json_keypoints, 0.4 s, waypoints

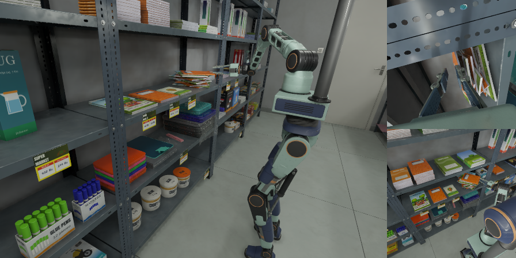R 658 -424 1067, 98 16 -9, -9 -3 -100, 24. Base. Camera -39 1193 1263, 44 -82 -38, -87 -49 5
{"arm": {"points": [540.0, -443.3, 1078.5, 659.8, -423.1, 1089.4, 655.9, -424.3, 1045.6]}, "base": [0.0, 0.0, 0.000]}

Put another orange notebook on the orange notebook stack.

{"arm": {"points": [564.7, -442.0, 1040.3, 683.0, -422.1, 1062.7, 683.1, -422.4, 1018.7]}, "base": [0.1, -0.2, 0.000]}
